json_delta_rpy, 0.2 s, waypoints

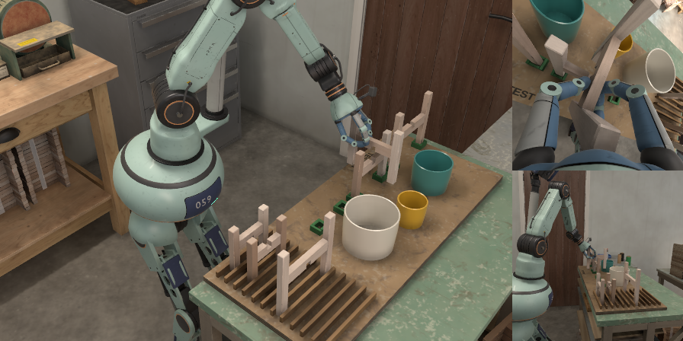R 384 337 178, 69 -2 -73, 0 -100 3, 9, tips 0 -20 146, 7 6 143, -6 6 142. Base. Camera 1064 -888 1118, -53 59 -61, 75 66 -1

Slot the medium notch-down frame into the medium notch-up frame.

{"arm": {"position": {"x": 1.0, "y": -0.9, "z": -18.0}, "rotation": {"roll": 0.3, "pitch": 0.0, "yaw": 0.3}, "grip": 0.00, "thumb": {"thumb_x": 0.0, "thumb_y": 25.0, "thumb_z": -14.9}, "index": {"index_x": -2.2, "index_y": -14.9, "index_z": -5.8}, "middle": {"middle_x": 2.3, "middle_y": -14.8, "middle_z": -5.3}}, "base": {"forward": 0.1, "left": 0.0, "turn_left": 0.0}}
